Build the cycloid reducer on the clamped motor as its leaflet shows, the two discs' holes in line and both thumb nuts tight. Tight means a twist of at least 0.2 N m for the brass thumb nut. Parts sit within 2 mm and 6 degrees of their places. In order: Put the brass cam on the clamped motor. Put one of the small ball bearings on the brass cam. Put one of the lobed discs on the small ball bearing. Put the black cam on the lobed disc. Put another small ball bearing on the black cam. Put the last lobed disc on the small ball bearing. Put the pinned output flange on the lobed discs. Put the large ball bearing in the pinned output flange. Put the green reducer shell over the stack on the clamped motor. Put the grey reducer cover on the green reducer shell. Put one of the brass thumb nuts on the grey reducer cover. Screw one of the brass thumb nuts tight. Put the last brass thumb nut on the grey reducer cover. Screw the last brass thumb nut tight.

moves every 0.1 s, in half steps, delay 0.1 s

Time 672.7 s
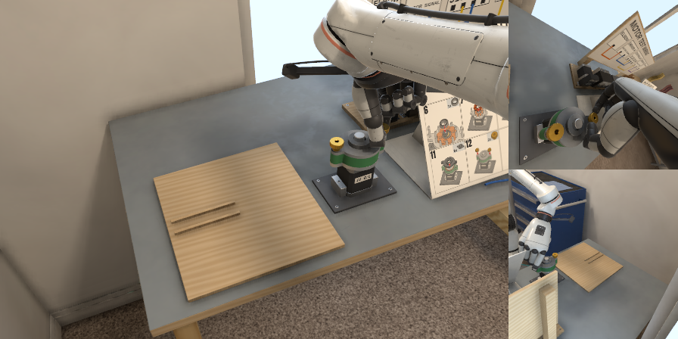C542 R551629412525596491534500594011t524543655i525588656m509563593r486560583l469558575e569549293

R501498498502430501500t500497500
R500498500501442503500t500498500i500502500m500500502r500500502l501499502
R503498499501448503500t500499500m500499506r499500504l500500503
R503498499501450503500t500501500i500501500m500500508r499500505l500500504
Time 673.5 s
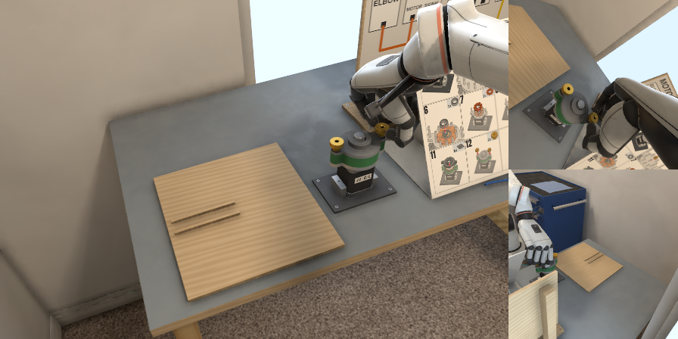C542 R550629413523596513450501586014t524541655i525592657m509562604r485559589l468557581e575549278

R502500501499456502500
R502500501499454502500r500499502l500499502
R500500500499452502500
R500500500499450502500r500499501l501499501
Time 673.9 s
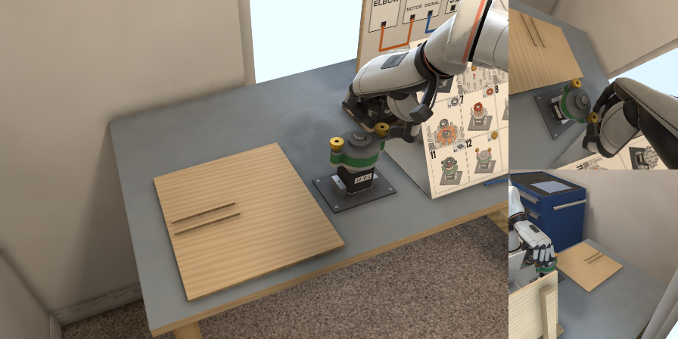C542 R550629414518596520423501564014t524541655i525592657m509562605r486559592l469557583e574548281

R500500500499450502500r500499501l501499501
R500500500497454501500t500504500i500496500
R500500500497472501500t501503499i501497499
R500500500497496503500t501500500i500499500
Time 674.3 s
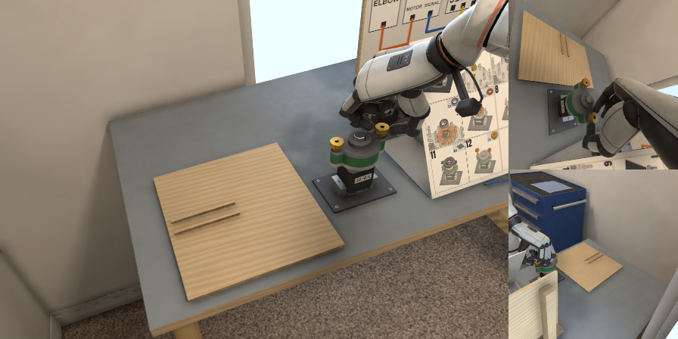C542 R549629415510596525406500534011t524543655i525590657m509562605r486558593l469555584e574549289

R501498498499524502500t500501499i500498499
R501498498500544500500t501510496i502490496m500500497r500500497l501501498
R501498498500552500500t502519492i503482491m500500495r500500496l501501496
R501498498500552500500t503521491i504481490r500500496
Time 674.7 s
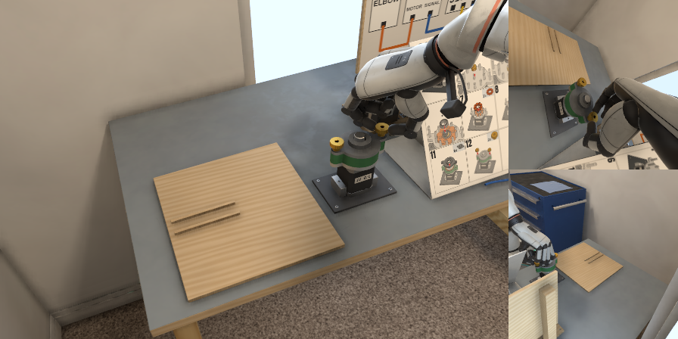C542 R550629414515597520418501557007t524546653i526586655m509562602r486558591l470556582e574548284

R500496496502550501500t502515494i502486494m500500495r500500496l501501496
R499496497503546499500m500500496r500501496l501501497
R499496497503544499500t502513495i501487495m500500496r500501496l501501497
R499496497503544499500t502511496i502489496m500500496r500501496l500501497
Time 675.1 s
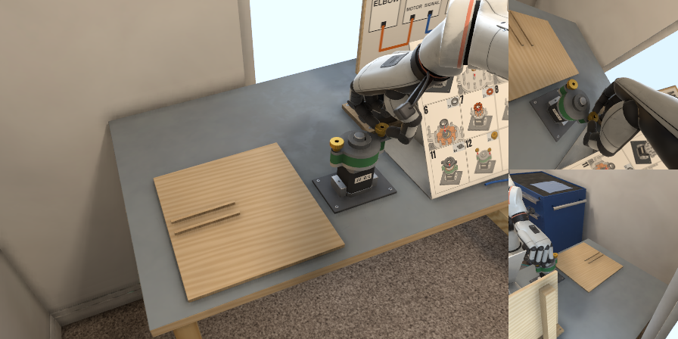C542 R551629414520597514440501580006t524546654i525586655m509562597r486558587l470557578e574549280

R499496497503544499500t502509496i502491496m500500496r500501496l500501497
R498498499503546499500t501506497i501494497m500500496r500501496l500501497
R498498499501548498500t501504498i501496498m500501496r500501496l500501497
R498498499501550498500t501503499i500497499
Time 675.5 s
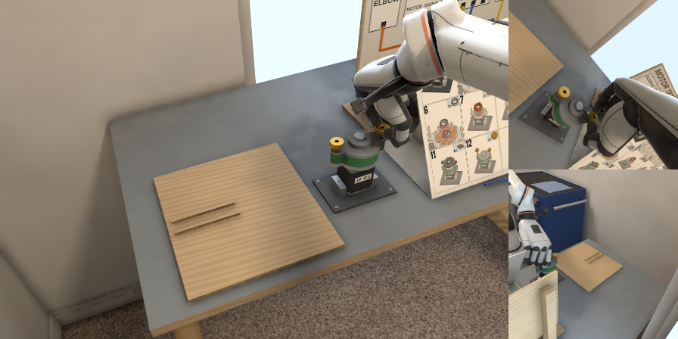C542 R551629413524597506475500597007t524545654i525586656m509562591r486559581l469559574e575549279

R498498499501550498500t501502499i500498499m500502498r499502498
R500496500501550498500
R501498498501566498500m500500501r499501500
R501498498499586497500r500500501
